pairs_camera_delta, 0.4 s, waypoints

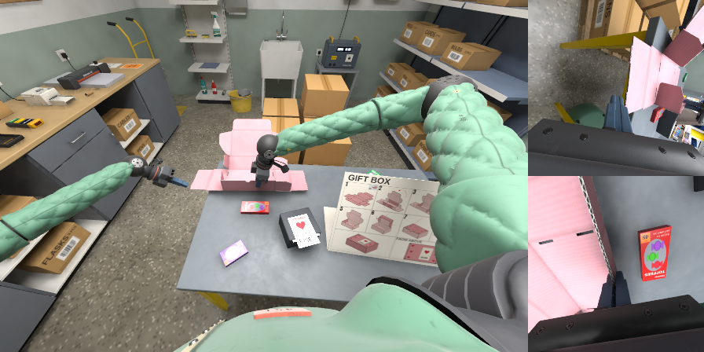R -26 34 786, -21 65 73, -1 74 -67, 3. L -373 40 849, 70 38 60, 71 -43 -56, 0. Base. Head -13 47. Camera 674, 0 -67 -74

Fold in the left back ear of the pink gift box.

R: position x=+0 y=-8 z=-7 rotation rx=-0.1 ry=+0.4 rz=+0.3 grip=-2 | L: position x=+31 y=+0 z=-5 grip=+1 | base forward=+0 left=+0 turn_left=+0.0
